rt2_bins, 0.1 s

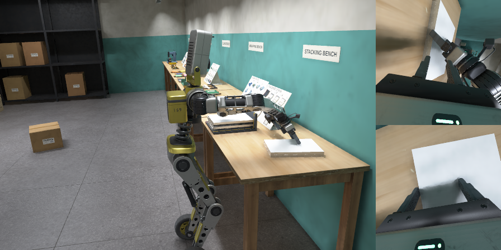R 652 -91 41, 50 -19 -85, -16 -98 12, 95. L 590 28 104, 21 -83 -51, -9 -54 84, 41. Base. Camera -163 -1706 700, 9 95 -30, 99 -10 -4

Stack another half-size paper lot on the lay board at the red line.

0 128 128 128 129 128 127 46 128 127 128 128 128 128 161 128 128 128
